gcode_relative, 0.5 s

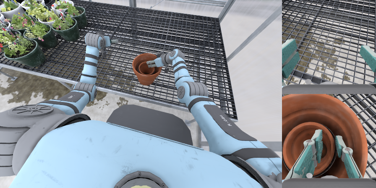R 600 74 152, 36 61 -71, 83 -55 -5, 28. L 611 391 257, 78 24 -57, 29 -96 0, 120. Camera 80 16 681, 43 11 -90, 25 -97 0

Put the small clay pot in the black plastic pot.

T1 G91 G1 X-9.6 Y-19.2 Z60.9 A0.0 B0.0 C-0.3 S28.1
T2 G91 G1 X-0.3 Y0.3 Z0.0 A0.0 B0.0 C0.0 S120.0
